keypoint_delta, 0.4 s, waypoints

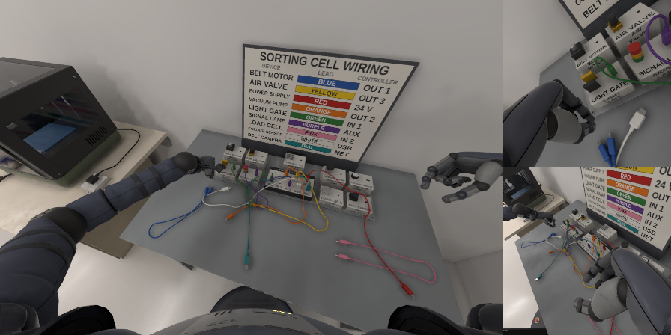R 412 340 214, -64 65 -41, -35 22 91, 15, tips 15 25 124, 16 68 125, 7 43 74, -10 40 66, -22 39 59. L -174 623 469, 1 100 -1, -19 0 -98, 0, tips 14 -41 124, 17 -52 125, 6 -43 69, -10 -40 61, -21 -40 56. Base. Head 0 50. Camera 1496, 0 77 64, 100 0 0

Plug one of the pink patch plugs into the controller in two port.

R500499500501500495498502503t500500500i500499500l500500499 L500518501500500500500500500t501497499i501504499m500499498r500499498l500499498 B500500500
